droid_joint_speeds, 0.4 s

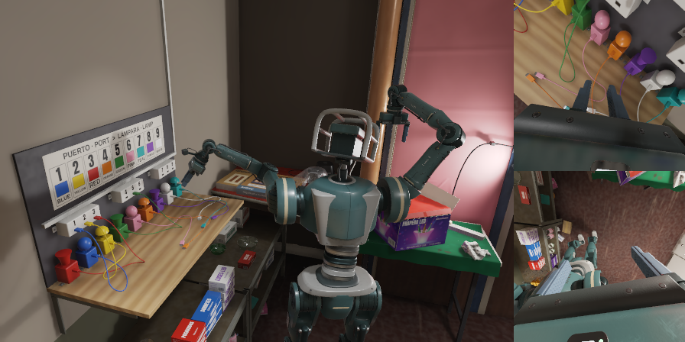R joints 2 143 34 89 -31 112 -152, 303 -285 415, 0 0 -100, 0 -100 0, 110. L joints 88 2 64 92 -94 -80 7, 340 649 203, -12 58 -81, 98 19 0, 30. Torso joints 494. Base. Camera -1178 366 827, 94 -3 -35, -4 -100 0

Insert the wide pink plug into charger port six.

[0.00, 0.00, 0.00, -0.01, 0.00, 0.01, 0.00, 0.00, -0.09, 0.09, 0.03, 0.05, -0.26, -0.09, 0.54, 0.73, -0.003, 0.000, 0.000, 0.000]
